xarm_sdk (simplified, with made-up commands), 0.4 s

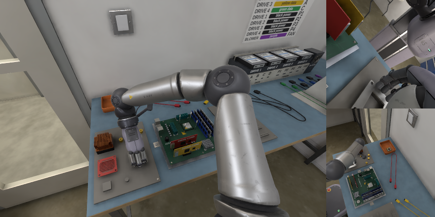R 394 -108 21, 0 0 -100, -98 18 0, 45, tips 12 11 104, 17 67 105, 3 70 105, -11 62 102. Base. Head -30 42. Camera 123 -43 476, 64 -37 -67, -50 -87 0
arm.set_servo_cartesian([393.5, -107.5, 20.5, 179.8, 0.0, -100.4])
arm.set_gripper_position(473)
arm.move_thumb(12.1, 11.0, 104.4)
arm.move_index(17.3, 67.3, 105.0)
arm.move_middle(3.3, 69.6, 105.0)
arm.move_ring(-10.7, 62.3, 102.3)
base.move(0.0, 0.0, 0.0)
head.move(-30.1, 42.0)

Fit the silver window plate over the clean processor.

arm.set_servo_cartesian([394.2, -108.1, 33.2, 179.9, 0.0, -100.3])
arm.set_gripper_position(318)
arm.move_thumb(13.4, 25.4, 102.6)
arm.move_index(17.3, 59.5, 104.3)
arm.move_middle(3.4, 64.9, 104.4)
arm.move_ring(-10.8, 61.8, 102.2)
base.move(-0.1, -0.1, 0.0)
head.move(-30.2, 42.0)
